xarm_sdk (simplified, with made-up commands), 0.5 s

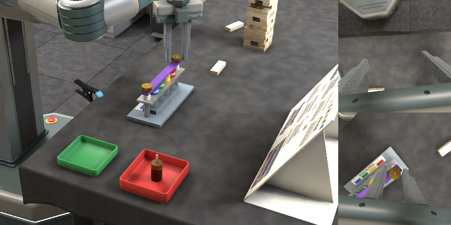R 567 -130 108, 0 0 -100, 80 60 0, 37. L 455 148 151, 0 0 -100, 0 100 0, 128. Camera 1017 -1491 843, -27 79 -54, 94 34 2
right.set_servo_cartesian([567.3, -130.1, 107.8, 180.0, 0.2, 126.9])
right.set_gripper_position(245)
left.set_servo_cartesian([454.9, 147.5, 151.0, 179.9, -0.1, -180.0])
left.set_gripper_position(850)

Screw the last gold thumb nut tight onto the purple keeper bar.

right.set_servo_cartesian([567.3, -130.2, 107.6, 179.9, 0.0, 195.3])
left.set_servo_cartesian([454.9, 147.6, 150.9, 179.9, -0.1, -180.0])
